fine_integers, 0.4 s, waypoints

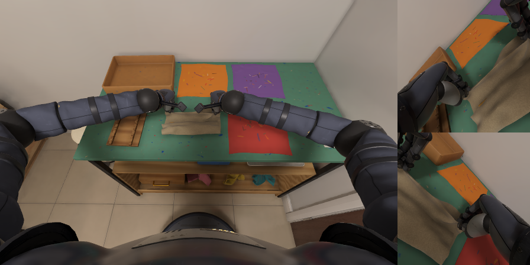R 584 -68 833, 10 0 -99, 97 20 10, 0, tips 15 38 123, 21 48 125, 4 46 125, -13 47 122, -28 49 110. L 591 119 833, 10 0 -99, -97 21 -10, 0, tips 12 -40 122, 21 -45 124, 2 -47 125, -13 -47 121, -27 -49 110. Base. Head 0 58. Camera 119 0 1404, 53 0 -85, 0 -100 0
58397,-6793,83257,19331,23735,978,0,1516,3773,12345,2101,4795,12487,380,4567,12485,-1257,4709,12201,-2764,4868,10957,59080,11875,83253,-19202,23824,-985,0,1246,-3953,12231,2100,-4452,12363,232,-4685,12493,-1256,-4690,12142,-2714,-4922,10957,0,0,0,15,10136

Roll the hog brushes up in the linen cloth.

57628,-6876,84083,19128,23502,1342,25,1925,6649,11003,1901,3008,11581,484,3775,12037,-1257,4702,12202,-2754,4864,10957,58176,12013,84099,-19015,23588,-1340,0,1841,-6499,11028,1857,-3009,11620,473,-3858,12049,-1251,-4659,12114,-2704,-4918,10956,-5,0,4,34,10128
